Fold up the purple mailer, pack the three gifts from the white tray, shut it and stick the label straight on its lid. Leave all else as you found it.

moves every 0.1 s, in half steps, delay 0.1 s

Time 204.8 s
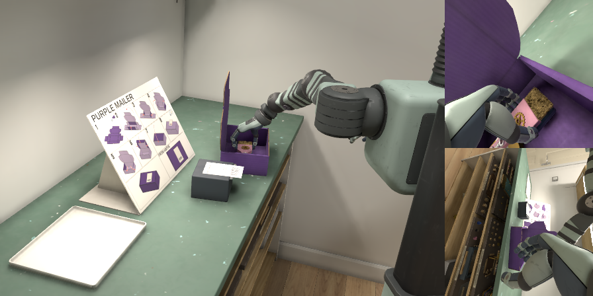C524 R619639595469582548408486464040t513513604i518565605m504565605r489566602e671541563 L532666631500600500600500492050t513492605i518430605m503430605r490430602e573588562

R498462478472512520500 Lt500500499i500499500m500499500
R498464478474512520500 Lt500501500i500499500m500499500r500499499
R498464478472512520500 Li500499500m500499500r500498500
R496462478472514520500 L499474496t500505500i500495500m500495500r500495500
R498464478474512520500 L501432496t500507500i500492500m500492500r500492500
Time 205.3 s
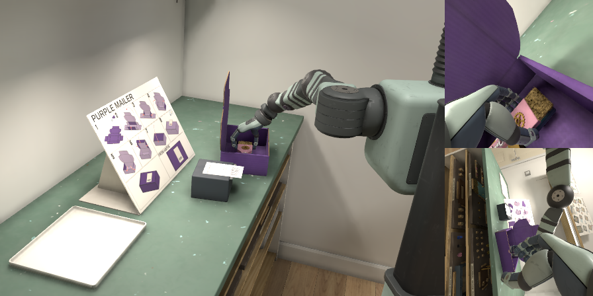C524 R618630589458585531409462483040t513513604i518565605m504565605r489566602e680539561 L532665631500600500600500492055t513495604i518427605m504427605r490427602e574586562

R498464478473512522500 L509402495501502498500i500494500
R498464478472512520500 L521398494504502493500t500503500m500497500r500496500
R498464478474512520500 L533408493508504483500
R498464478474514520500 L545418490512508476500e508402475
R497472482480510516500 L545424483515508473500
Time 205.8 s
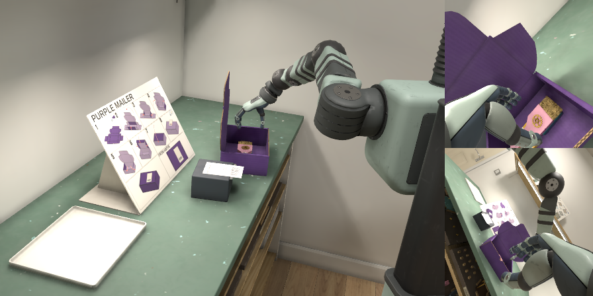C524 R618620583445582515418443506040t513513604i518565605m504565605r489566602e688538559 L539640630511599507599490488067t513501604i518422605m503421605r490421602e578558558

L539426477519510470500
L525422470521510471500
R498500499500500500500 L512420461522512473500
L499420452521514478500
L490418442523514479500
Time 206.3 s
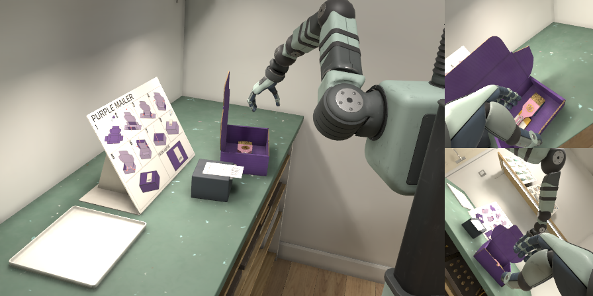C524 R617618582442580513420441510040t513513604i518565605m504565605r489566602e689538559 L546618622536590522592470473067t513501604i518422605m503421605r490421602e572532543

L494420433525518485500e474426420
L505424428525520493500
L509444443520516497500
L505474474
L501496496
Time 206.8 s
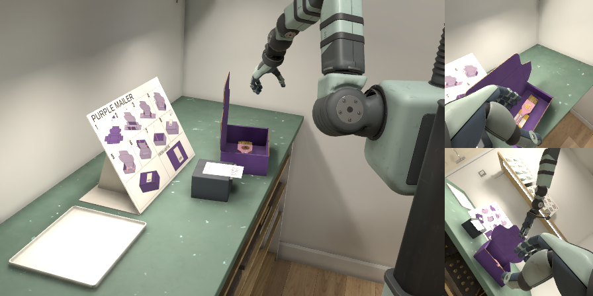C524 R617618582442580513420441510040t513513604i518565605m504565605r489566602e689538559 L546602607547582533584470455067t513501604i518422605m503421605r490421602e568517524

L499502502500500500500
hold
hold
hold
R501498496
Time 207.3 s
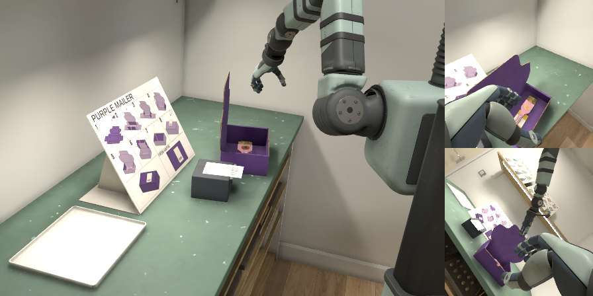C524 R617618582442581513420441510040t513513604i518565605m504565605r489566602e689538559 L546602608547582533584470455067t513501604i518422605m503421605r490421602e568517524

R501498496 L499498498
R498496494 L499498498
hold
hold
hold
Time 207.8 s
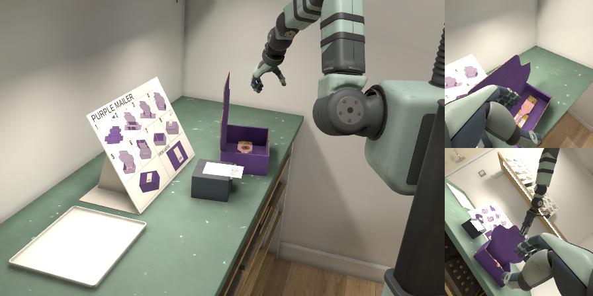C524 R617618582442580513420441510040t513513604i518565605m504565605r489566602e689538559 L546602608547582533584470455067t513501604i518422605m503421605r490421602e568516524

R501500498
B501499502
B502495507
B504489515
B506484522
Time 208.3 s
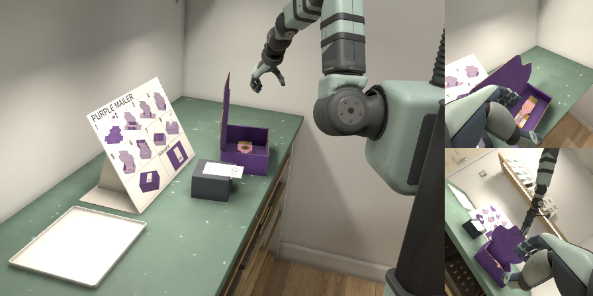C524 R616618583442581511420441507040t513513604i518565605m504565605r489566602e690538561 L544602606546582534586470458067t513501604i518422605m503421605r490421602e569517524

B509479529
B511474536
B513469543
B515466549
B517462554
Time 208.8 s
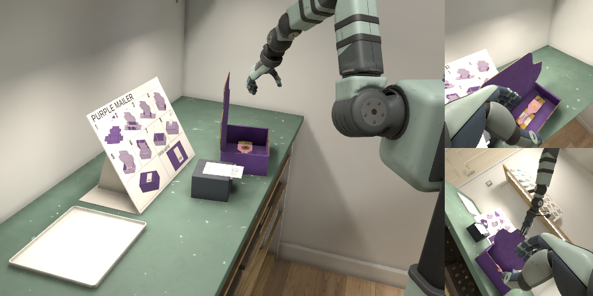C524 R615618589441581503419441496040t513513604i518565605m504565605r489566602e690538579 L541602602541582540591470470067t513501604i518422605m503421605r490421602e577517524

B519458560
B521454566
B522452569
L502498501 B523449572
B525447576
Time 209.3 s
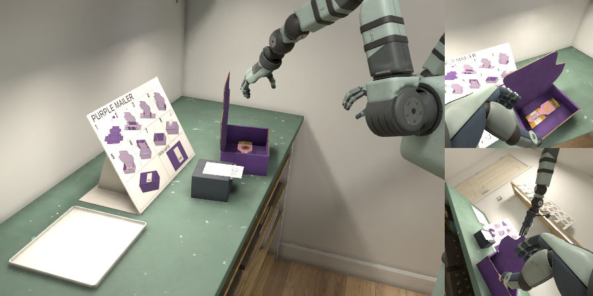C524 R610618599442581486424441474040t513513604i518565605m504565605r489566602e686538607 L535602592528582550595470497067t513501604i518422605m503421605r490421602e589517526

B526445580
B527443582
B527443582
B527443582
B528442583
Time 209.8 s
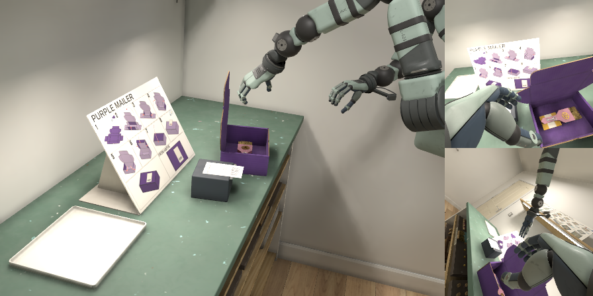C524 R600618609449580469436441451040t513513604i518565605m504565605r489566602e670538640 L531602578511582556592470526067t513501604i518422605m503421605r490421602e604517533

B527443582
B526445581
B526446579
B525447576
B523450572
